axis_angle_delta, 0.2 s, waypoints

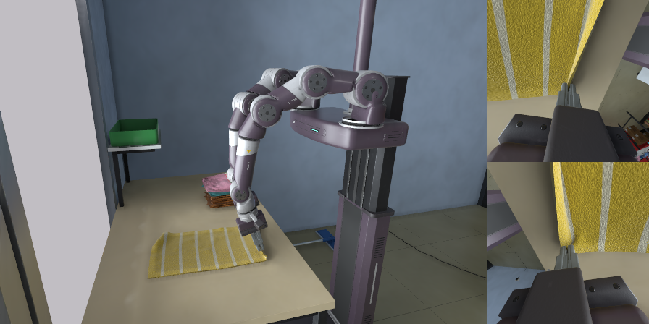R 321 -91 32, -31 -5 -95, 95 -7 -31, 3. L 359 110 44, -30 5 -95, -95 7 30, 3. Base. Camera 665 966 639, -26 -92 -30, -96 28 0

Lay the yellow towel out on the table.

right position: 0.3 -0.1 -0.2; rotation: 0.33 0.94 -0.08 6.6; gripper: 0.1
left position: 0.7 0.0 -0.8; rotation: -0.06 1.00 0.04 5.9; gripper: 0.1
base: 0.0 0.0 0.0
